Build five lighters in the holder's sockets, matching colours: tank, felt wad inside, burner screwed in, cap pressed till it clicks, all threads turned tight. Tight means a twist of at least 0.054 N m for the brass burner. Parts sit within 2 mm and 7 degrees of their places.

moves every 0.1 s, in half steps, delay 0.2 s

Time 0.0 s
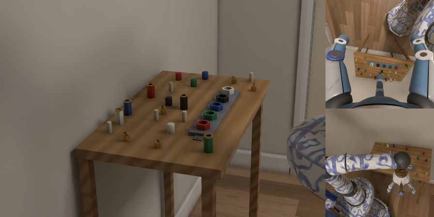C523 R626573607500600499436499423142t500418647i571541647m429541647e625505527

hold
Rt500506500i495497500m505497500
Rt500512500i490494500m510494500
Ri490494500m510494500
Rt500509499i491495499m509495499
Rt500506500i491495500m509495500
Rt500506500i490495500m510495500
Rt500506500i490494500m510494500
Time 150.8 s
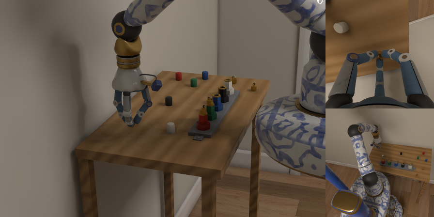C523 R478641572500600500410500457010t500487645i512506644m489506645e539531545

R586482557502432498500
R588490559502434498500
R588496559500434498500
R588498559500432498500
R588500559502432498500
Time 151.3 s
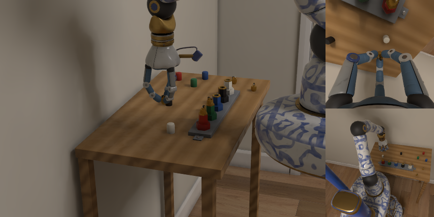C523 R501633587500600500455500411010t500487645i511506644m489506645e554517557

R588502559502432500500
R586504559502432500500
R577506553502432498500e530492524
R567508544500436498500
R546510529500462498500
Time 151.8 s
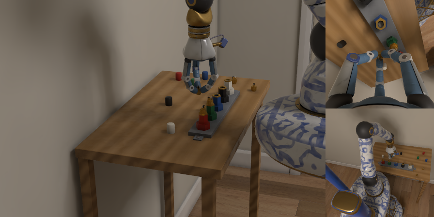C523 R525634603499600500518500402010t500487645i511506644m489506645e568511569

R527510518502488498500
R510506507
hold
R500500500500500500500
hold
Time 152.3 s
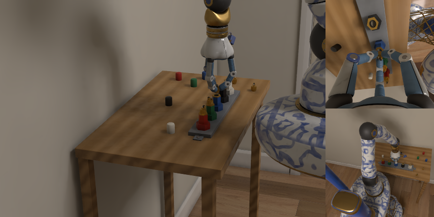C523 R536636611500600500546500411010t500487645i511506644m489506645e571511573

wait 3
R500502500
R500506502
R500510502e499502514
R500512500
R500510500
R500506500
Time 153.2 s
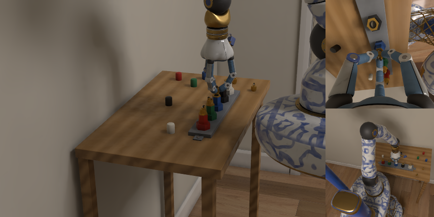C523 R536637611500600500546500411010t500487645i511506644m489506645e570511574

hold
hold
R500502500500516500500
R500500500500536500500
R500500500500556500500
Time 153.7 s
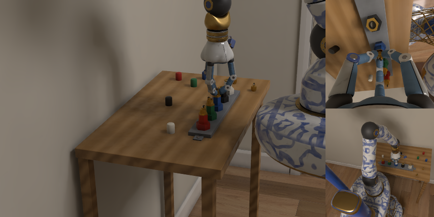C523 R536639611500600500546500411010t500487645i511506644m489506645e569511575

R500502500500572500500
R500502500500590500500
R500500500500604500500
R500502500500608500500
R500502500500608500500
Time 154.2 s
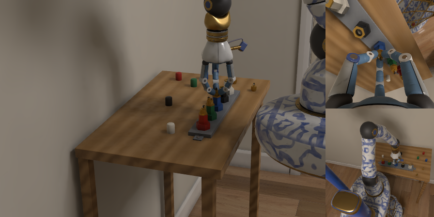C523 R536639611500600500489500401010t500487644i512506644m489506645e568512573

R500500500498610500500
R500502500498610500500e479506477
R500502500500610500500
R500500498500608500500
R500502500500608500500
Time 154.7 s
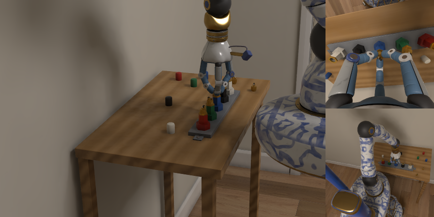C523 R536639611500600500409500459010t500487644i512506644m489507645e563513568

R500502500500610500500e474512473
R500500498500610500500
R500502498500608502500
R500502500500608502500e470516470
R500502500500610500500
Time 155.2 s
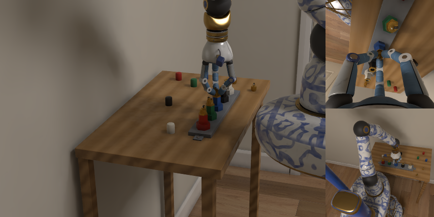C523 R536639611500600500419500559010t500487644i512506644m489506645e557515561

R500502500500608500500i481490488m518488487
R500502500500608500500
R500502500500608500500e464530466
R500502498500610502500
R500502498500608502500e466536466
